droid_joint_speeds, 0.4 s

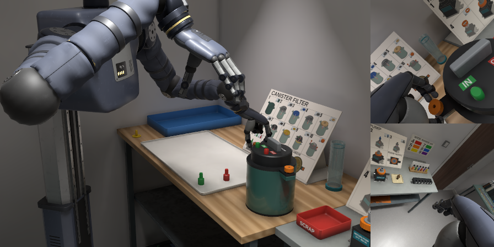R joints 75 68 -43 129 -105 99 -127, 447 -278 1362, 0 0 -100, 100 0 0, 96, tips 15 -12 123, 21 106 124, 4 106 125, -13 107 122, -28 104 102. L joints 3 47 -20 120 12 -84 65, 458 336 1036, 0 0 -100, -86 -52 0, 33, tips 15 -23 124, 24 -70 126, 6 -71 125, -10 -40 66, -22 -40 59. Torso joints 923. Base. Camera 667 -1116 1578, -29 91 -31, 95 31 -1

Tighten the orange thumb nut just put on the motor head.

[0.00, 0.00, 0.00, 0.00, 0.00, 0.00, 0.00, 0.00, 0.000, 0.000, 0.000, 0.000, 0.000, 0.000, 0.000, 0.000, 0.000, 0.000, 0.000, 0.000, 0.000, 0.000, 0.000, 0.26, -0.54, -0.03, -0.22, -0.57, -0.91, 0.68, 0.80, -0.001, -0.009, 0.000, -0.003, 0.021, 0.000, 0.000, 0.022, 0.000, 0.000, 0.000, 0.000, 0.000, 0.000, 0.000, 0.000, 0.000, 0.000, 0.000]
